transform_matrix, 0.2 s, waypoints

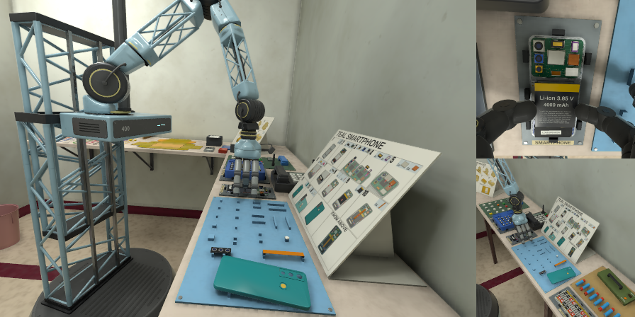R 568 110 29, 1 -3 -100, 22 -97 3, 48, tips 0 -36 159, 30 106 170, 0 35 162, -30 105 170. Camera 740 -684 314, -25 94 -22, 96 27 6
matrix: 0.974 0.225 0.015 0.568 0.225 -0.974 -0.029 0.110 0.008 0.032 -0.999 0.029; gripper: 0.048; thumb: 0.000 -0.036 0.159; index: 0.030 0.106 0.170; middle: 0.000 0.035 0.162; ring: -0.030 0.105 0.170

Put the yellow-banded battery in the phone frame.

matrix: 0.974 0.226 0.011 0.567 0.226 -0.974 -0.024 0.111 0.005 0.026 -1.000 0.028; gripper: 0.033; thumb: 0.000 -0.035 0.158; middle: 0.000 0.032 0.161
